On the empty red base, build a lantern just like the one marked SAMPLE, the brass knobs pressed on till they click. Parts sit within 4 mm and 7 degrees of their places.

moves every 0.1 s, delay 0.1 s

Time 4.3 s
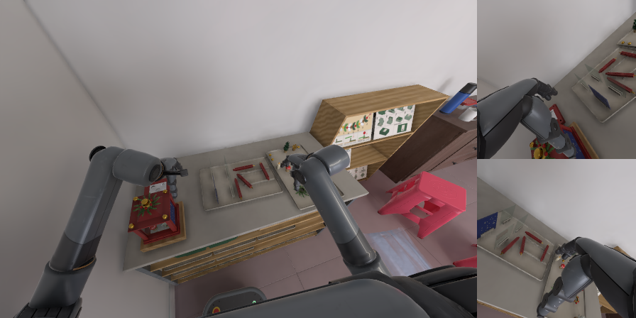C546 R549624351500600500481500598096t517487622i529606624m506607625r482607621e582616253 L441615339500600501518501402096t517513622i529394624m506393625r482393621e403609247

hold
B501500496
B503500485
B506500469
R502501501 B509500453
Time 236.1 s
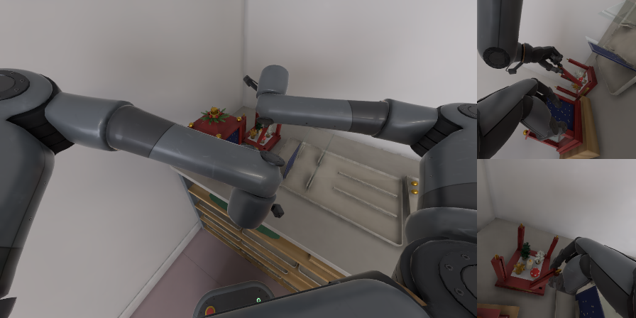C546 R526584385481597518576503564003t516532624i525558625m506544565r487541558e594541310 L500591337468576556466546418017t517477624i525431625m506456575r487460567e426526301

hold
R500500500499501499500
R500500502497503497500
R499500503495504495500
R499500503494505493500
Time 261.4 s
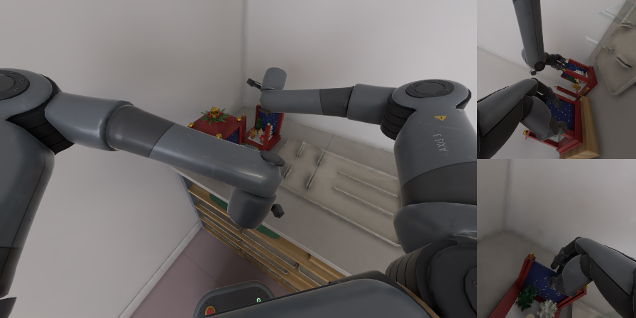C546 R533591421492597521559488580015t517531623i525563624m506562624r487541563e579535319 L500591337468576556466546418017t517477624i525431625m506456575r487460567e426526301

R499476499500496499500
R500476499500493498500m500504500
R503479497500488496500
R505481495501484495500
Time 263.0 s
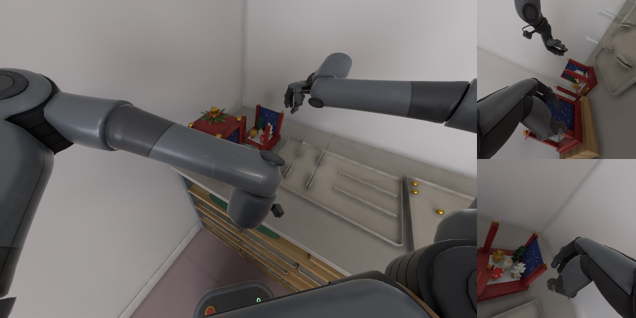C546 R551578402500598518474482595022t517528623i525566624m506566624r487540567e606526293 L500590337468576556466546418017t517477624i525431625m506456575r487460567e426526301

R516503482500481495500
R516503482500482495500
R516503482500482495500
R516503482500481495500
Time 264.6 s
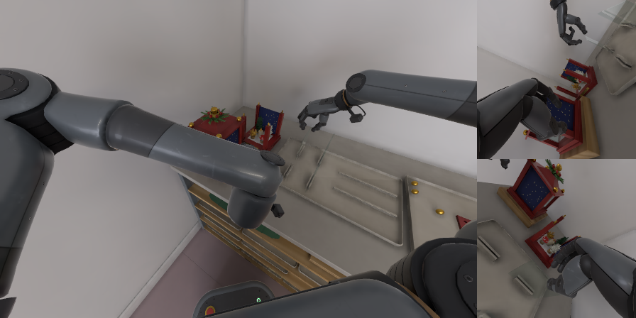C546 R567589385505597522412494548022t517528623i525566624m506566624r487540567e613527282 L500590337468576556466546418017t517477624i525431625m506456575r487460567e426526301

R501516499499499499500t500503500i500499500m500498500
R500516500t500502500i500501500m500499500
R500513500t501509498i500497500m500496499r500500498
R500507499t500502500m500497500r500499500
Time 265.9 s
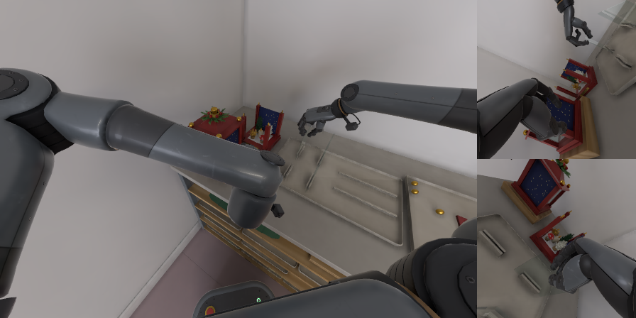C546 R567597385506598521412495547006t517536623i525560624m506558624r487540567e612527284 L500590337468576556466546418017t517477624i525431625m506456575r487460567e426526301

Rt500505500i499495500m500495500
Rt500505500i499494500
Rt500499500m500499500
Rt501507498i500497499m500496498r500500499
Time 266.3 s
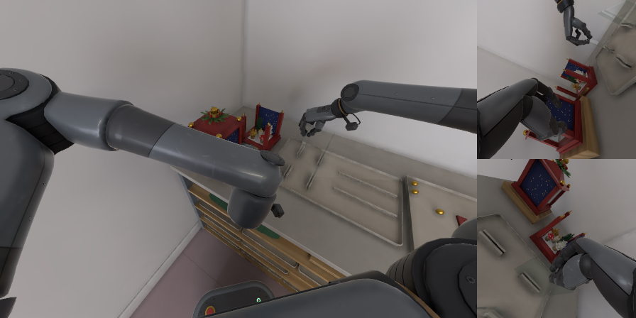C546 R567596385506598521412495547000t517538624i524556625m506554625r487540567e612527284 L500590337468576556466546418017t517477624i525431625m506456575r487460567e426526301

Rt502516494i500494497m500492496r500500497
Rt503524490i499491495m500489494
R500498500t503523490i499490495r500500497
R500490500t503523490i499489495m500489494r500500497
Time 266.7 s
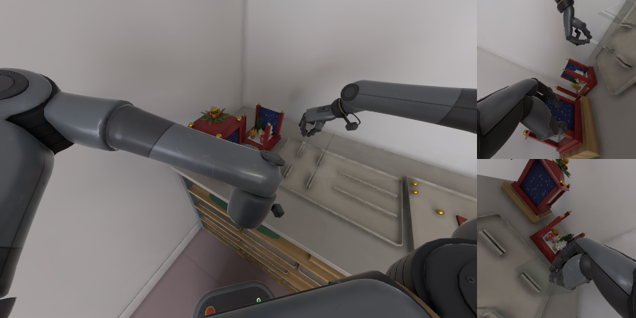C546 R567597385506598521412495547000t517540624i524555625m506553625r487540565e612527284 L500590337468576556466546418017t517477624i525431625m506456575r487460567e426526301

R500481500r500500497
R499473500m500488494r500500497
R499468500r500500497
R499459500
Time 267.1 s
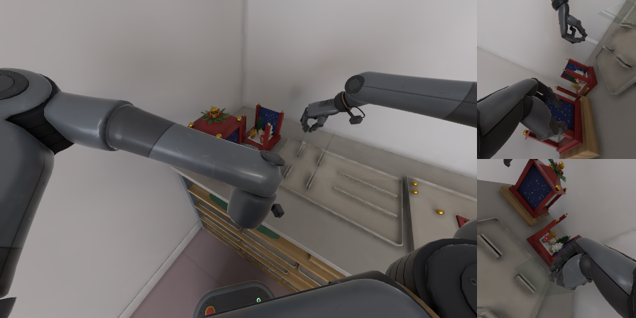C546 R567589385506598521412495547000t517540623i524555624m506553625r487540561e612526283 L500590337468576556466546418017t517477624i525431625m506456575r487460567e426526301

R497453501r500501497
R492451504
R486452508500501500500
R478456513t502522491r500501499e488490517
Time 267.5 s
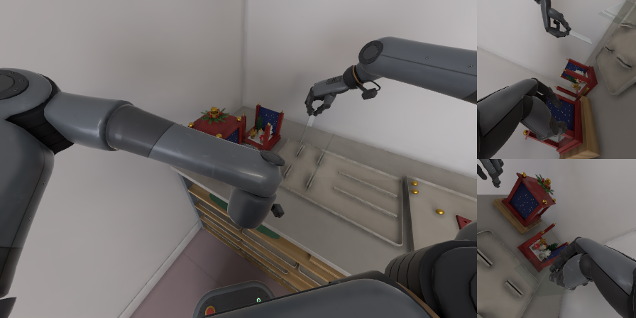C546 R566570386506598521412495547000t517540623i524555624m506552625r487541558e612524282 L500590337468576556466546418017t517477624i525431625m506456575r487460567e426526302

R472462517500501499500e484489523
R466470520500501499500e480491527
R461478522500501500500e477492528
R458486524500501500500
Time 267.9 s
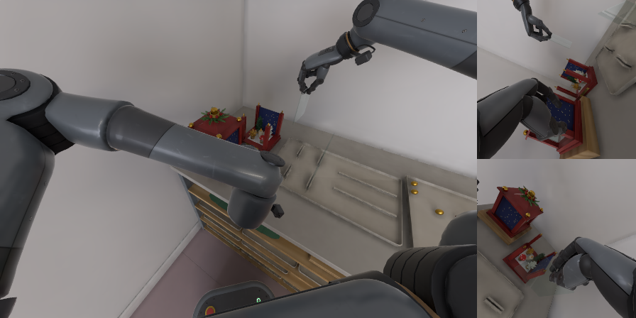C546 R554554393507598521413496549000t517540623i524555624m506552625r487542557e605520291 L500591337468576556466546418017t517477624i525431625m506456575r487460567e426526302

R457491525
R456494525
R456495525501501500500
R456495525
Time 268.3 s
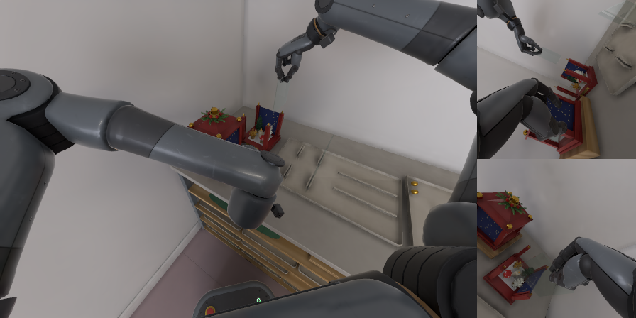C546 R536549403507598520413496549000t517540623i524555624m506552625r487542557e592518305 L500591337468576556466546418017t517477624i525431625m506456575r487460567e426526301

R456496525e458498523
R459504524501501500500e459501520
R465513520e466506516
R480519512e482508510
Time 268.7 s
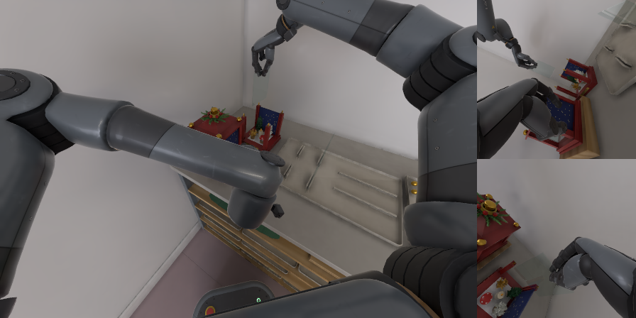C546 R517548414507598520414496551000t517540623i524555624m506552625r487542557e574518316 L500591337468576556466546418017t517477624i525431625m506456575r487460567e426526302

R494519505e497506503
R501512501
hold
hold
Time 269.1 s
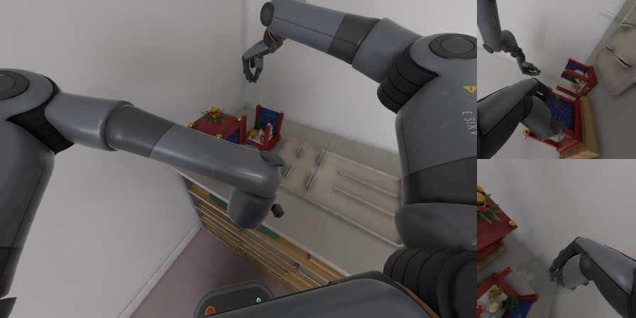C546 R511555417508598521414496551000t517540623i524555624m506552625r487542557e569520318 L500591337468576556466546418017t517477624i525431625m506456575r487460567e426526301

hold
hold
hold
R501501497502501499500
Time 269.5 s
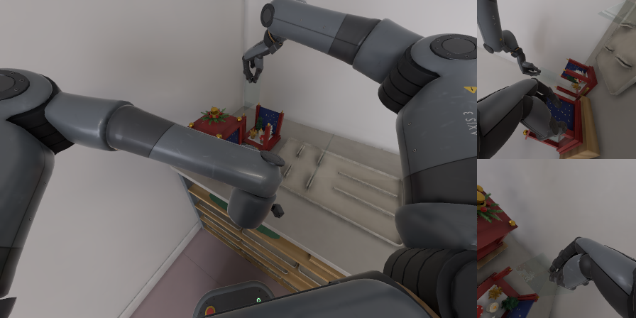C546 R511555417507597521414496551000t517540623i524555624m506552625r487542557e570520318 L500591337468576556466546418017t517477624i525431625m506456575r487460567e426526301

R502502495504502498500
R502504495505502498500
R500507495505501498500
R499509496504500497500
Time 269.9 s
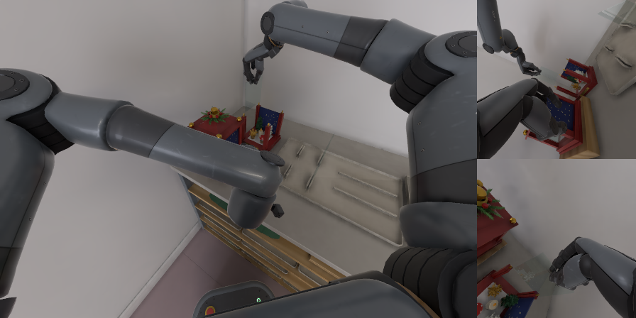C546 R512556416510596526415495552000t517540623i524555624m506552625r487542557e574519316 L500591337468576556466546418017t517477624i525431625m506456575r487460567e426526302

R499507497503500497500
R499506498
R499504499501500500500
R500504499
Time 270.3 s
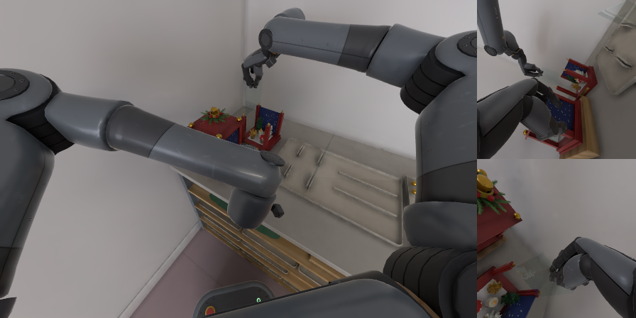C546 R512560415513595530415495552000t517540623i524555624m506552625r487542557e576519315 L500591337468576556466546418017t517477624i525431625m506456575r487460567e426526301

R500504499
R499503498
R497501496
R497500497500501500500
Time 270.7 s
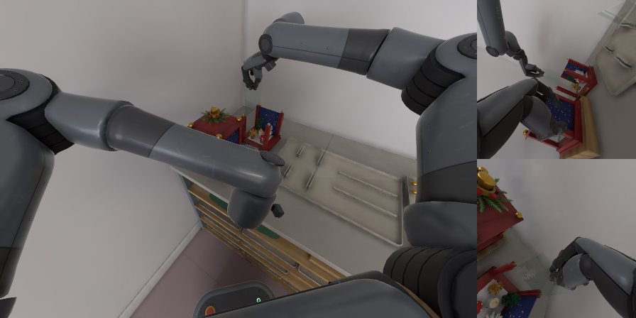C546 R512561415513594530415495552000t517540623i524555624m506552625r487542557e577519315 L500591337468576556466546418017t517477624i525431625m506456575r487460567e426526301

R498499499
R498499501500502500500
hold
R498500500500502500500
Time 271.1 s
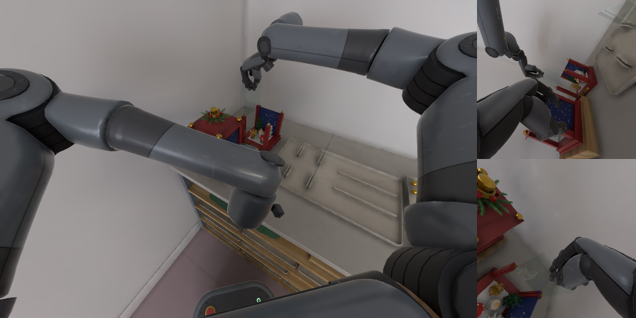C546 R511561414514594530416495554000t517540623i524555624m506552625r487542557e577519315 L500591337468576556466546418017t517477624i525431625m506456575r487460567e426526302

hold
R498499499500499500500
R499499498500497500500
R499500498499496500500
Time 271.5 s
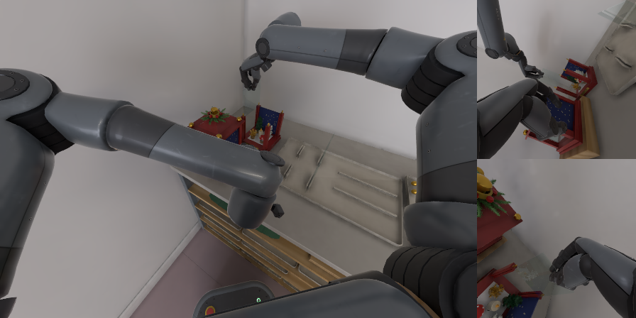C546 R510561414514594530416495555000t517540623i524555624m506552625r487542557e576519315 L500591337468576556466546418017t517477624i525431625m506456575r487460567e426526302

R499501498499496501500
R501501501498497502500
R503501503496499503500
R503501504496500503500
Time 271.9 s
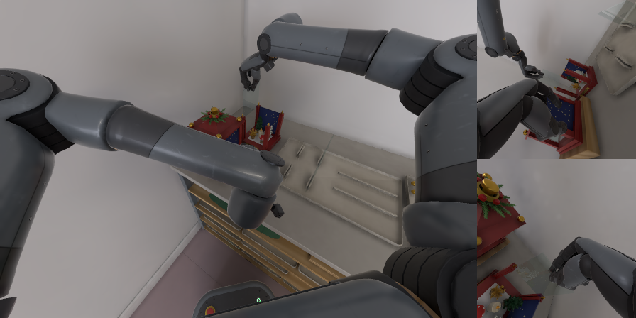C546 R510562414511595529414495550000t517540623i524555624m506552625r487542557e576520316 L500591337468576556466546418017t517477624i525431625m506456575r487460567e426526302

R503501504497500503500
R502501503498499502500
hold
hold
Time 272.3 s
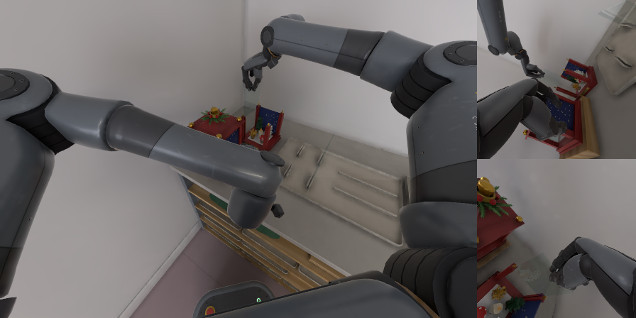C546 R511562415507597524414494550000t517540623i524555624m506552625r487542557e575522317 L500591337468576556466546418017t517477624i525431625m506456575r487460567e426526301

hold
R501500501
R503500503
R502500503500499500500
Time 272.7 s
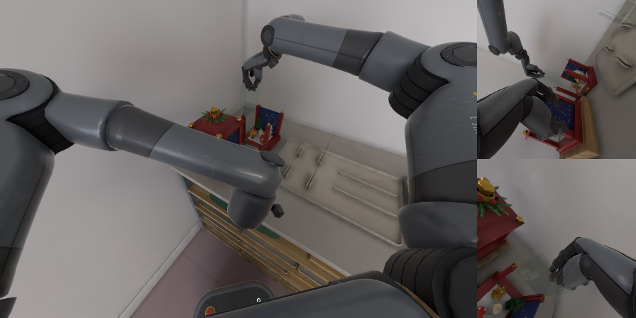C546 R511562416507597524413494550000t517540623i524555624m506552625r487542557e575522317 L500591337468576556466546418017t517477624i525431625m506456575r487460567e426526302

R500499502500498500500
R499499501500497500500
R499500501500497500500
R500500501500498500500
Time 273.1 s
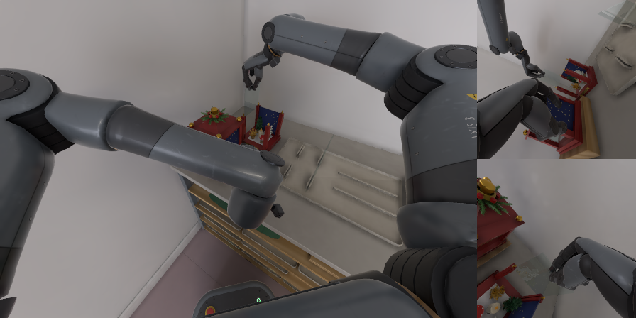C546 R511562417506597524412494547000t517540623i524555624m506552625r487542557e574523318 L500591337468576556466546418017t517477624i525431625m506456575r487460567e426526301

R500500500500498500500
R500501499500500500500
R501502499500503500500
R501501499500503500500
